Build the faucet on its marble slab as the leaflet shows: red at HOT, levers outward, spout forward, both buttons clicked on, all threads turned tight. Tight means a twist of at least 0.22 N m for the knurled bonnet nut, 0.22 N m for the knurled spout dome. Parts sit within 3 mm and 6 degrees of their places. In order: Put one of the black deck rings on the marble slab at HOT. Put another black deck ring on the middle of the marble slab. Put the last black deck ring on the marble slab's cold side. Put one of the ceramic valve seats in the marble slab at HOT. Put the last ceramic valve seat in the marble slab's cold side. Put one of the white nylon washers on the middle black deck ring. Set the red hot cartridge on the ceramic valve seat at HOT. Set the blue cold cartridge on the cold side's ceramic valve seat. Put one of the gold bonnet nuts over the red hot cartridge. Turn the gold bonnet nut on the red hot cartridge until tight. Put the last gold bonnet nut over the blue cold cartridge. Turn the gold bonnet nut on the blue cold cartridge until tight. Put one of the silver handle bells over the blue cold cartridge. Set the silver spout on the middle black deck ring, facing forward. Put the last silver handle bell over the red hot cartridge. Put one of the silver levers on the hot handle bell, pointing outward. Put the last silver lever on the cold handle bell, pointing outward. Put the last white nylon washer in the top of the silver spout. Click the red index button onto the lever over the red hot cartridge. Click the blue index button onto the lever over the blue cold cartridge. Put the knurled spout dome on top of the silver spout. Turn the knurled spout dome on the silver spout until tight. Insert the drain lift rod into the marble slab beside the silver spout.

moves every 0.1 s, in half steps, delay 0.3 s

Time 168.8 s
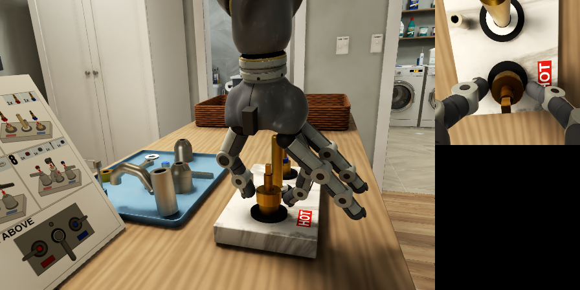C516 R518550358507598516590501457044t500465676i530624657m500533678r470625657e575413387

R502500500t500505500m500495500
Rt500505500
Rt500505500m500496500
Rt500503499m500496499
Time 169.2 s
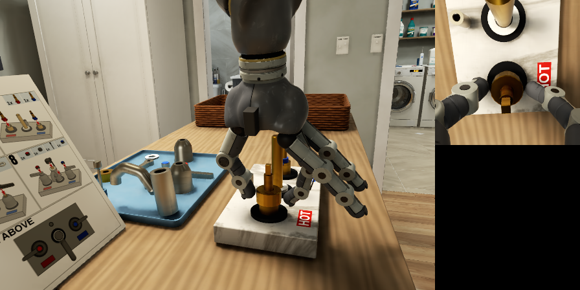C516 R518550358507598517590501457043t500465676i530624657m500532678r470625657e575413387

Rt500510497i500496504m500485495r500496504
Rt500517494i500493506m500474490r500493506
Rt500520493i500493506m500470488r500493506
R502500498500504502500t500520493i500492506r500492506
R504500497503540508500i500492506r500492506e484490468
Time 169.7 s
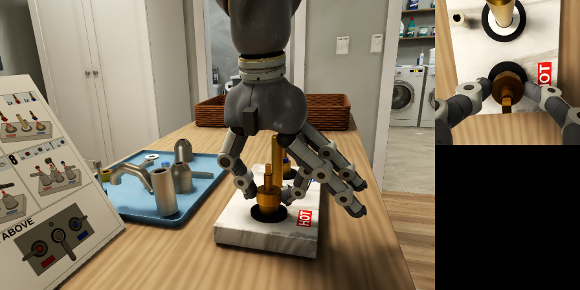C516 R517550358507598517590501457035t500470676i530624658m500528678r470624657e575413387

R502500498504580513500i500492506r500492506e483470426
R501498496505598517500i500492505m500471489r500492505
R500498498507600519500i500492505r500492505
R500498498507598517500t500521492m500472490r500492505
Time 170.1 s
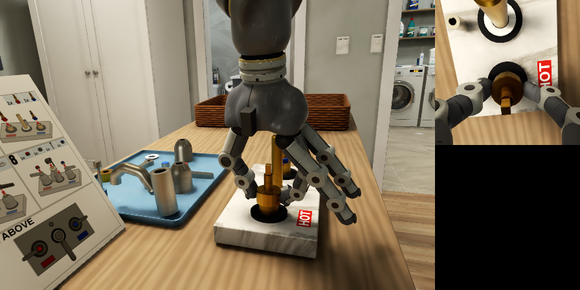C516 R518550358507598516579505438033t500471675i530613667m500526677r470613666e575409377

R500498498507598517500i500494503r500492505
R500498500507598519500
R500498500509596519500i500496502m500473491
R500498500509596517500i500495502
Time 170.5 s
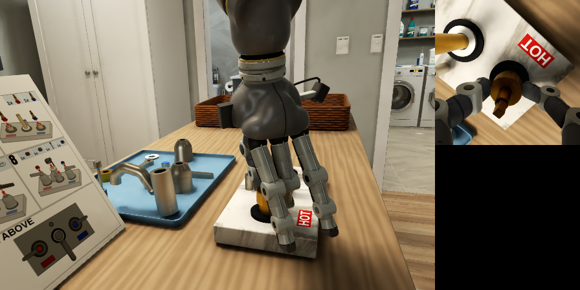C516 R518550358507599515521514403033t500470676i530605672m500526676r470605672e575406371

R500500500509598515500
R500500500509598515500
R500500500509596517500t500522492i500498501
R502500500507596517500
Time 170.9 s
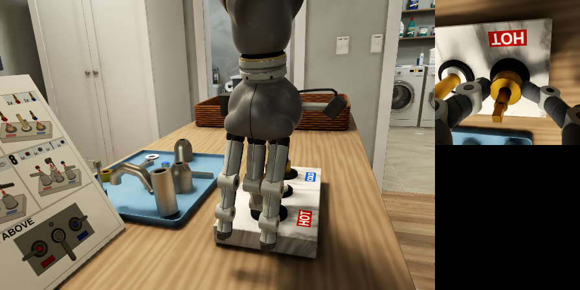C516 R517550358506599515439515423033t500469676i530598675m500526676r470599675e575404364

R502500500507598515500
R502500498507598515500
R502500498507598515500
R502500498507586515500
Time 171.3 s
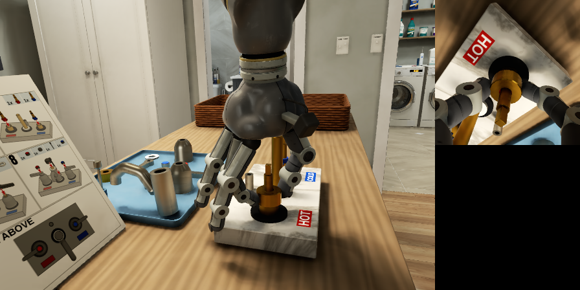C516 R517550358505599515403508478032t500470676i530595676m500525677r470599675e576402359

R502500500504550510500e479512506
hold
hold
hold
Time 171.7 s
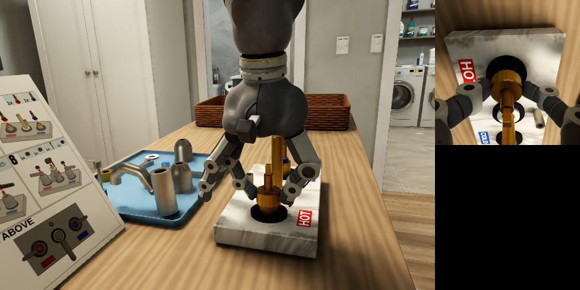C516 R517550358505599516414496551032t500470675i530595676m500526678r470599675e576402354

Rt500514496m500482494
Rt500503499m500495499
Rt500499500m500501500
Rt500498500m500502500
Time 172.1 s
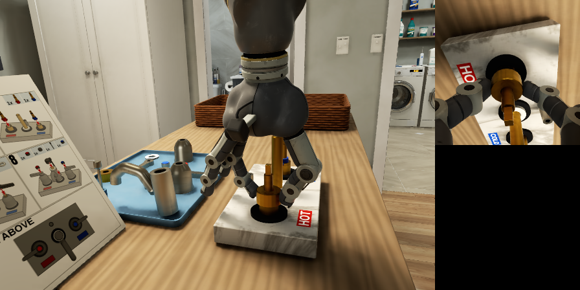C516 R518550359505599516415496553032t500470675i530595676m500526678r470599675e576402355

R499502496t500497500m500503500
Rm500503500
Rt500498500
hold
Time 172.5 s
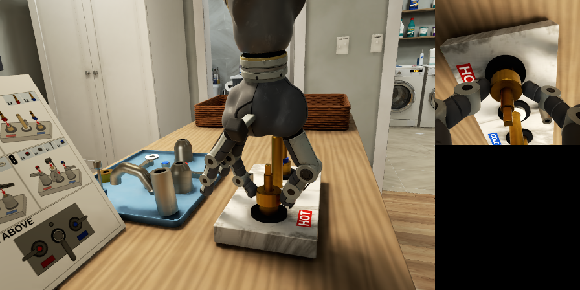C516 R517550358505599516416496554037t500467676i530595676m500528678r470599675e576402354

R504498499
R504486499t500501500i500511494m500501500r500510494
R504470499i500517491m500502500r500515491
R504454497t500501500i500517490r500519487
R502442498t500499500i500516489
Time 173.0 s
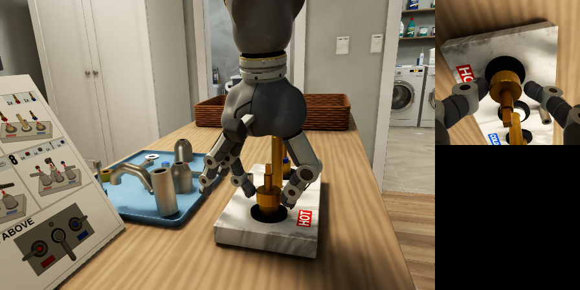C516 R517550358505599516416496554042t500465676i530595676m500531678r470599675e576401354

R502436500t500499500i500513490r500509492
R502442500i500510492r500507494
R502468498
hold
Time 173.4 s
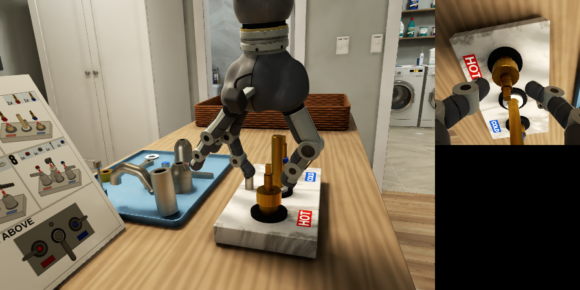C516 R517540358505599516416495554043t500466676i530614665m500532678r470617663e584398352

Rr500501499
Ri500501499
hold
Rt500498500m500502500
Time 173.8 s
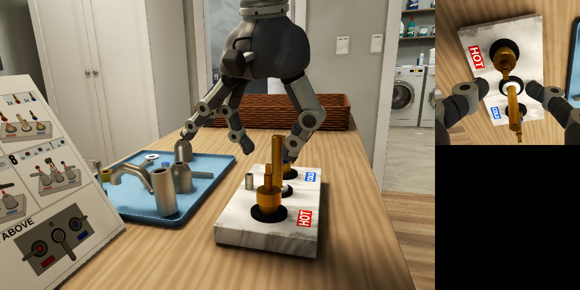C516 R517532358505599516416495554044t500465676i530624658m500532678r470624657e590395350

R488494510498506500500t500497500m500503500
R468482526496514501500
R443484545494522503500
R425492556495530505500
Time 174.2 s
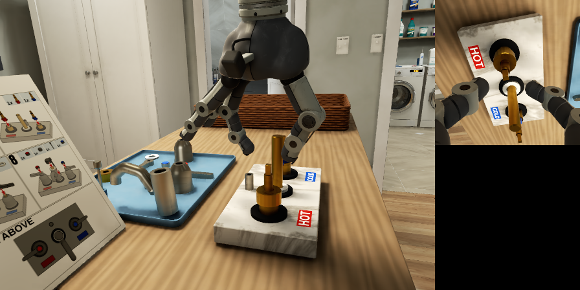C516 R517532358505599516416496554045t500465676i530624657m500533678r470624657e590396350

R412500566493536505500
R403502572493538507500
R400506577493540507500
R401508574494540509500
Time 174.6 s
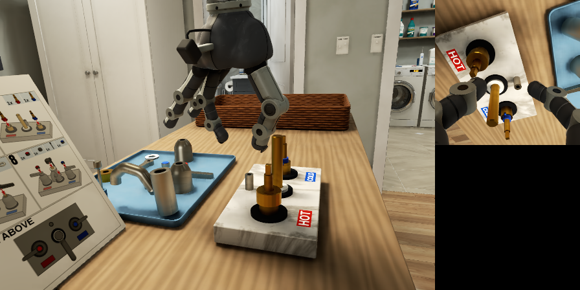C516 R505529367506599512426496567049t500463676i530624657m500535678r470624657e583398355

R401512574496540511500e413578560
R401514574496540511500
R401516574496540511500
R401516572498540513500
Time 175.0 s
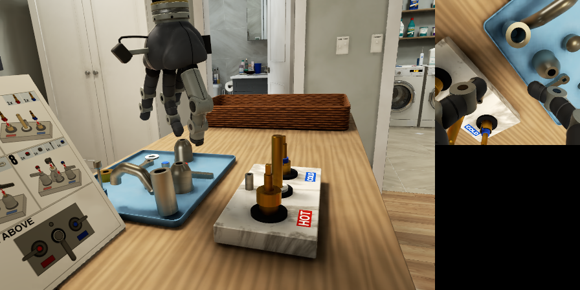C516 R482530384504600504450498587050t500462676i530624657m500535678r470624657e567409366

R406514567498538513500
R415514562498534513500
R427516556500530512500
R441520543502524510500
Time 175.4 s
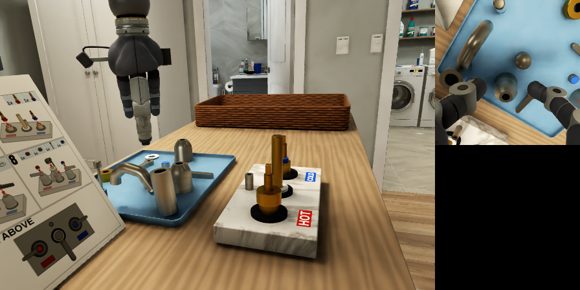C516 R459533401499600501480499598050t500462676i530624657m500535678r470624657e553424375

R453522533501520508500
R457524530501520506500
R466534524501516506500
R480550516501512506500
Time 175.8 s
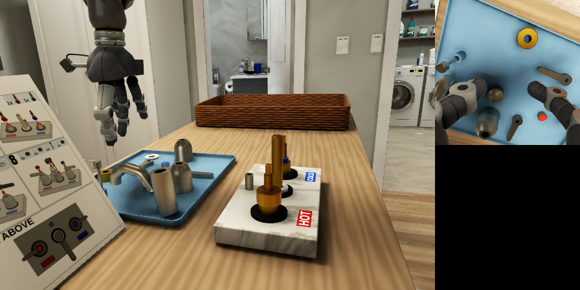C516 R442537414493600500504500600050t500462676i530624657m500535678r470624657e541442379

R492558510501510504500
R499556504
R506554497
R513534496
